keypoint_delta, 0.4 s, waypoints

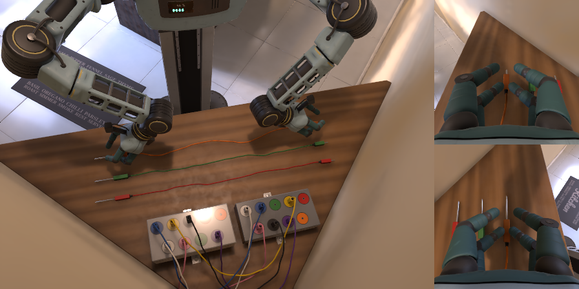R -252 854 361, -65 74 -14, -14 6 99, 21, tips 19 -19 131, 19 19 131, -19 11 129, -19 -11 129. L 347 852 482, 82 54 19, 26 -6 -96, 22, tips 19 19 131, 19 -19 131, -19 -12 130, -19 11 129. Base. Camera 906, 5 91 42, 100 -5 0

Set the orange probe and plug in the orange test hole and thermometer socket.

R502388496548530491575548497t500500500i500500500m500480489r500520489 L513382486463548499435566493t500500500i500500500m500521490r500480489 B500500500
